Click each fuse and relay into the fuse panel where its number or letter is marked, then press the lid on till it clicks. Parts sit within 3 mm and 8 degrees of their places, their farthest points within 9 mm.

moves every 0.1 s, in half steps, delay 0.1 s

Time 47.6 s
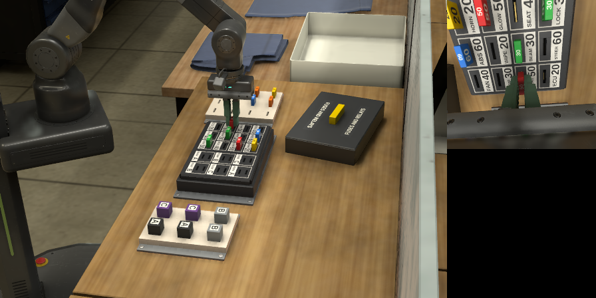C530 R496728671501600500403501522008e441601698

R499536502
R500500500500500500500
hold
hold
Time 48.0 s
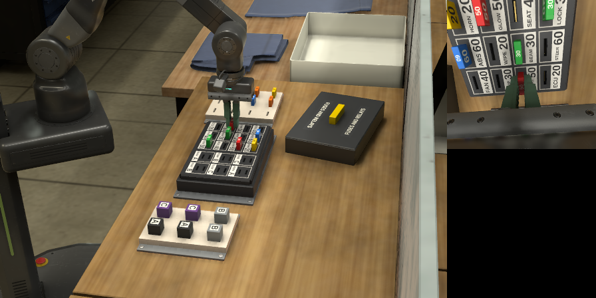C530 R496730671500600500403500522008e441601698

hold
hold
R502498501
R502496501
R502496501499500497500
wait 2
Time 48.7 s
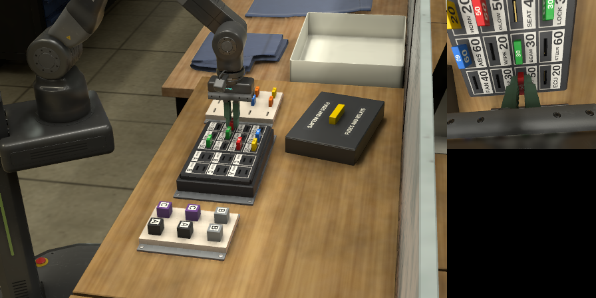C530 R496730671500600500403500522008e441601698

R502496501499500497514
hold
hold
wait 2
R499496502500500500500
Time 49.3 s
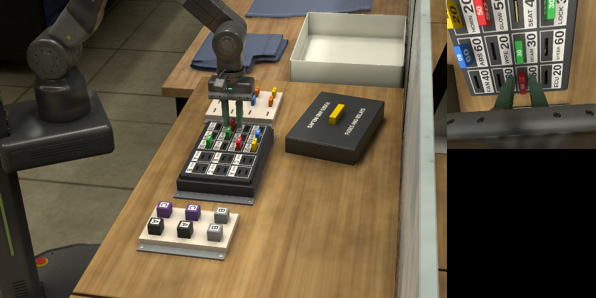C530 R496729671501600499403501522022e441601698

hold
R497484501
R499470506
R504460525
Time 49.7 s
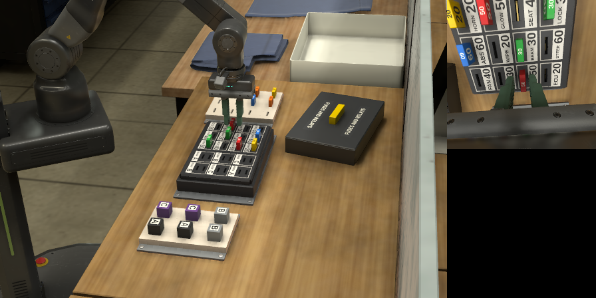C530 R496727672501600500403501522022e440600698

R513460551
R522474576
R527488592
R527498600
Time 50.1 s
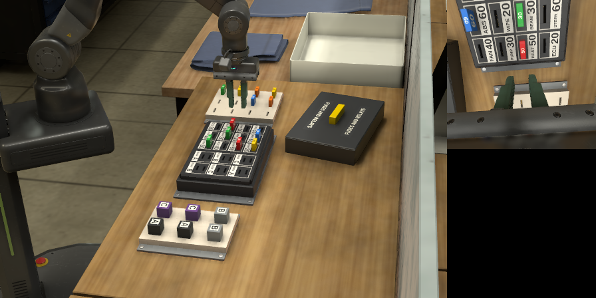C530 R500720684501600499403501522022e437597704

R527500600
R528504598
R528512598
R526530590
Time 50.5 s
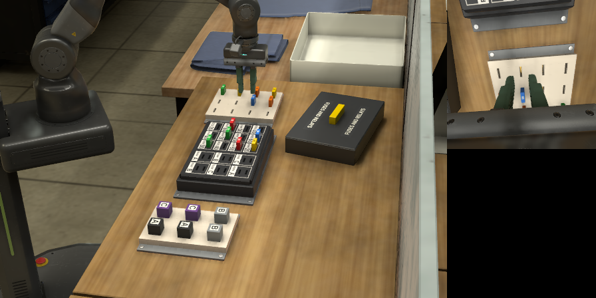C530 R507721706501600499403501522022e439599715

R522548576
R513556546
R504554518
R499540502
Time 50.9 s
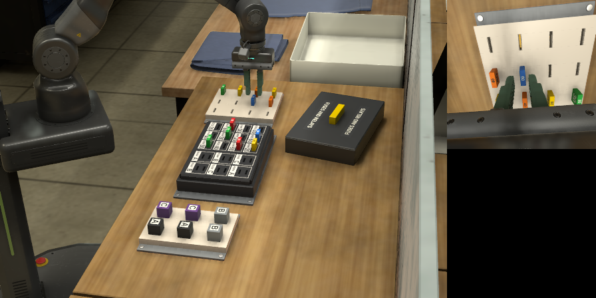C530 R511731720500600499403501522022e447605724

R498524499
hold
hold
R498498499
